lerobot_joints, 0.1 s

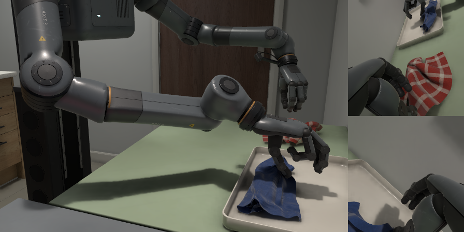R joints 18 31 -42 86 -16 -39 61, 655 -154 53, 37 -1 -93, 92 10 37, 44, tips 17 17 123, 26 77 125, 6 77 125, -13 41 67. L joints 27 52 -29 86 82 -60 -42, 605 280 83, 1 -1 -100, -54 84 -1, 26, tips 17 -25 123, 25 -68 124, 6 -68 124, -13 -40 66. Torso joints 725. Base. Camera 641 -837 333, -36 90 -26, 93 37 0
{"right_j1.pos": 18.4, "right_j2.pos": 30.7, "right_j3.pos": -42.3, "right_j4.pos": 85.8, "right_j5.pos": -16.3, "right_j6.pos": -39.0, "right_j7.pos": 61.4, "right_grip.pos": 46, "right_thumb_x.pos": 16.6, "right_thumb_y.pos": 16.6, "right_thumb_z.pos": 123.3, "right_index_x.pos": 26.3, "right_index_y.pos": 76.8, "right_index_z.pos": 124.8, "right_middle_x.pos": 5.6, "right_middle_y.pos": 76.8, "right_middle_z.pos": 124.6, "right_ring_x.pos": -13.1, "right_ring_y.pos": 40.6, "right_ring_z.pos": 67.0, "left_j1.pos": 27.4, "left_j2.pos": 52.0, "left_j3.pos": -28.9, "left_j4.pos": 86.0, "left_j5.pos": 82.4, "left_j6.pos": -60.1, "left_j7.pos": -42.4, "left_grip.pos": 27, "left_thumb_x.pos": 17.0, "left_thumb_y.pos": -25.5, "left_thumb_z.pos": 123.5, "left_index_x.pos": 25.4, "left_index_y.pos": -68.0, "left_index_z.pos": 124.5, "left_middle_x.pos": 5.6, "left_middle_y.pos": -68.0, "left_middle_z.pos": 124.3, "left_ring_x.pos": -13.1, "left_ring_y.pos": -40.5, "left_ring_z.pos": 66.3, "t1.pos": 724.7, "forward.pos": 0.0, "left.pos": 0.0, "turn_left.pos": 0.0}

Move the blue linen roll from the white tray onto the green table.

{"right_j1.pos": 19.5, "right_j2.pos": 30.0, "right_j3.pos": -43.1, "right_j4.pos": 82.7, "right_j5.pos": -17.3, "right_j6.pos": -37.4, "right_j7.pos": 63.2, "right_grip.pos": 45, "right_thumb_x.pos": 16.7, "right_thumb_y.pos": 16.6, "right_thumb_z.pos": 123.3, "right_index_x.pos": 26.3, "right_index_y.pos": 76.8, "right_index_z.pos": 124.8, "right_middle_x.pos": 5.6, "right_middle_y.pos": 76.7, "right_middle_z.pos": 124.6, "right_ring_x.pos": -13.2, "right_ring_y.pos": 40.6, "right_ring_z.pos": 67.1, "left_j1.pos": 27.4, "left_j2.pos": 52.1, "left_j3.pos": -28.9, "left_j4.pos": 86.1, "left_j5.pos": 82.4, "left_j6.pos": -60.1, "left_j7.pos": -42.3, "left_grip.pos": 27, "left_thumb_x.pos": 16.9, "left_thumb_y.pos": -24.8, "left_thumb_z.pos": 123.2, "left_index_x.pos": 25.6, "left_index_y.pos": -67.7, "left_index_z.pos": 124.8, "left_middle_x.pos": 5.6, "left_middle_y.pos": -68.6, "left_middle_z.pos": 124.0, "left_ring_x.pos": -13.2, "left_ring_y.pos": -40.5, "left_ring_z.pos": 66.4, "t1.pos": 724.3, "forward.pos": 0.0, "left.pos": 0.0, "turn_left.pos": 0.0}
